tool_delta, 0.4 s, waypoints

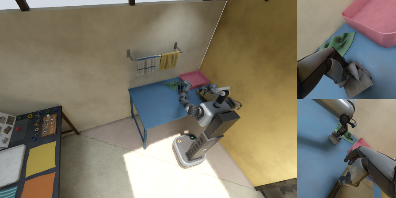R 826 1313 1288, 1 100 0, -57 1 82, 50, tips 17 13 123, 27 80 125, 6 80 125, -16 80 121. L 573 1416 1449, 6 98 -17, 31 -18 -93, 4, tips 16 -30 124, 24 -51 125, 6 -52 126, -13 -50 122. Base. Camera 1469, 3 75 66, 100 -5 0

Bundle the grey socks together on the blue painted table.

R500500500500500500501t500500500i500500500m500499500r500500500 L500497498511501500544t501518499i503470499m500473498r498475501 B500500500
